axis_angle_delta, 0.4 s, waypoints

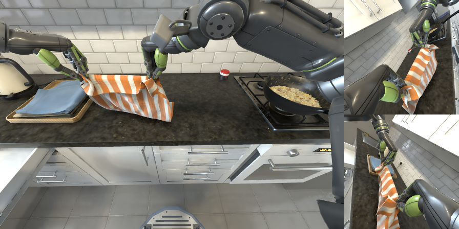R 434 57 1190, 21 23 -95, 62 72 31, 0, tips 14 41 124, 22 49 125, 2 49 125, -12 47 121, -28 49 109. L 442 267 1186, 21 -21 -95, -67 68 -30, 0, tips 15 -37 125, 22 -51 126, 2 -51 126, -12 -47 122, -28 -50 110. Base. Head 0 45. Camera 104 2 1358, 71 0 -71, 0 -100 0

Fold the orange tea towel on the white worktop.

right position: -0.2 -1.9 6.1; rotation: 0.63 -0.44 -0.64 5.3; thumb: 0.6 3.3 -1.7; index: -0.3 -2.0 -1.0; middle: 0.3 -1.0 -0.6; little: 0.1 0.0 0.0
left position: -0.7 -1.3 6.2; rotation: -0.66 -0.69 0.29 4.5; thumb: 0.4 -3.9 -2.0; index: -0.3 2.2 -1.1; middle: 0.3 1.2 -0.6; ring: 0.0 0.0 0.0; little: 0.0 0.0 0.0
head: 0.1 0.0
